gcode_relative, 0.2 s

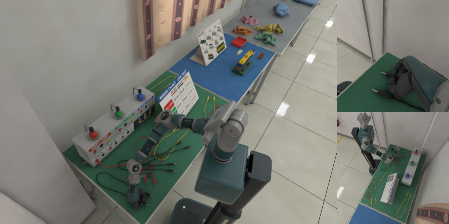R 351 132 -4, -46 4 -89, 7 100 1, 0, tips 18 35 105, 19 56 107, 7 44 71, -10 40 63, -21 39 57. Base. Camera 135 476 1249, 19 -62 -76, -94 -35 5

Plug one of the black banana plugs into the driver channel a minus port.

G91 G1 X0.4 Y0.1 Z6.8 A0.0 B0.0 C0.0 S0.0
M100 (thumb) -0.7 0.0 1.0
M100 (index) -0.4 0.0 1.7
M100 (middle) 0.0 0.0 -1.2
M100 (ring) 0.0 0.0 -1.8
M100 (little) 0.1 1.0 -1.7
